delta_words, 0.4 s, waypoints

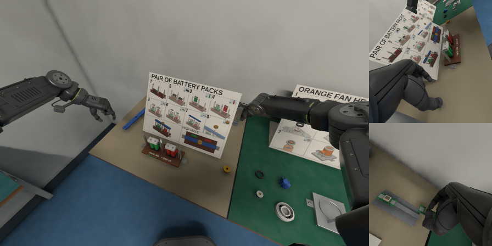R 308 558 547, -19 98 0, 40 8 91, 0, tips 14 30 91, 15 47 92, 6 37 58, -8 34 52, -18 33 47. L -331 443 430, 0 100 0, -98 0 -21, 25, tips 13 -14 104, 13 -66 105, 5 -37 62, -9 -33 55, -18 -33 50. Base. Camera 600, 0 74 68, 100 0 0

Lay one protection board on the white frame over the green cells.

R right 35 up 33 near 74 ccw 6 tipright 1t500504498i500496498m500500499r500501498l500501498 L right 1 tipaway 0 open 1t500500500i500500500m499500500r500500500l500500499 B500500500
